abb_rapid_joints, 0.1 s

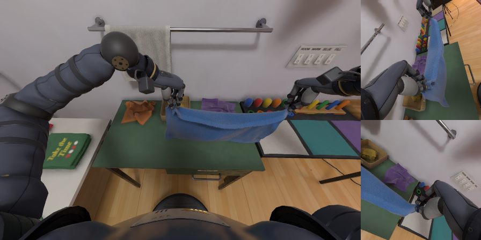R joints 118 93 -97 128 80 -78 36, 425 -384 1153, 0 0 -100, 100 -2 0, 0, tips 14 35 124, 22 50 125, 5 47 126, -13 47 122, -28 49 109. L joints 81 36 -62 121 83 -76 19, 433 20 1152, 2 -3 -100, -45 89 -3, 0, tips 19 -38 126, 23 -54 127, 5 -51 127, -13 -47 122, -28 -49 109. Torso joints 752. Base. Head 0 52. Camera 125 0 1456, 62 0 -79, 0 -100 0
T_ROB_R: MoveAbsJ [118.4,93.3,-97.2,127.7,80.1,-77.6,36.3], vmax, fine, tool0;
T_ROB_R: g_MoveTo 0.0;
T_ROB_R: Set_thumb [14.5,35.0,124.0];
T_ROB_R: Set_index [21.7,49.7,125.5];
T_ROB_R: Set_middle [4.9,47.5,125.8];
T_ROB_R: Set_ring [-12.7,47.1,121.8];
T_ROB_R: Set_little [-28.0,49.3,109.3];
T_ROB_L: MoveAbsJ [81.2,36.4,-62.0,120.5,82.7,-76.3,19.1], vmax, fine, tool0;
T_ROB_L: g_MoveTo 0.0;
T_ROB_L: Set_thumb [18.5,-37.9,125.5];
T_ROB_L: Set_index [22.5,-53.6,126.6];
T_ROB_L: Set_middle [5.1,-51.1,126.7];
T_ROB_L: Set_ring [-12.6,-47.0,121.9];
T_ROB_L: Set_little [-27.9,-49.5,108.9];
Set_torso [752.0];
Set_base [0.0,0.0,0.0];
Set_head [0.0,52.0];

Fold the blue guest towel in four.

T_ROB_R: MoveAbsJ [118.4,93.3,-97.2,127.7,80.1,-77.7,36.3], vmax, fine, tool0;
T_ROB_R: Set_thumb [19.4,69.6,107.3];
T_ROB_R: Set_index [17.9,28.3,114.6];
T_ROB_R: Set_middle [4.6,36.5,119.5];
T_ROB_R: Set_ring [-12.7,47.7,121.7];
T_ROB_R: Set_little [-27.9,49.3,109.3];
T_ROB_L: Set_thumb [19.6,-77.3,105.2];
T_ROB_L: Set_index [18.4,-30.2,115.4];
T_ROB_L: Set_middle [4.5,-38.7,119.5];
T_ROB_L: Set_ring [-12.6,-46.9,121.8];
T_ROB_L: Set_little [-27.8,-49.5,108.9];
Set_head [0.1,51.9];
